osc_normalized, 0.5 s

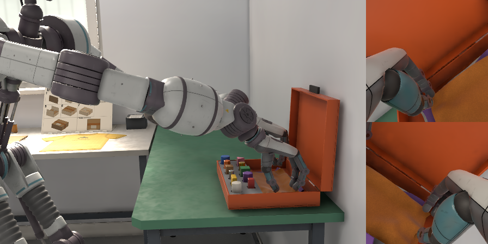R 931 114 56, 12 6 -99, 86 49 14, 34, tips 21 31 153, 30 85 154, 6 86 154. L 866 332 63, 15 4 -99, -95 -26 -16, 0, tips 20 -51 153, 30 -65 155, 6 -64 154. Camera 1138 -1027 461, -42 89 -18, 91 42 -4

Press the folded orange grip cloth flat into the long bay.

[-0.007, -0.004, -0.004, -0.004, 0.011, -0.004, 0.61, 0.002, 0.025, 0.000, 0.000, -0.032, -0.003, 0.000, -0.011, 0.000, 0.000, 0.000, 0.000, 0.000, 0.000, 0.000, 1.00, 0.000, 0.000, 0.000, 0.000, 0.000, 0.000, 0.000, 0.000, 0.000]
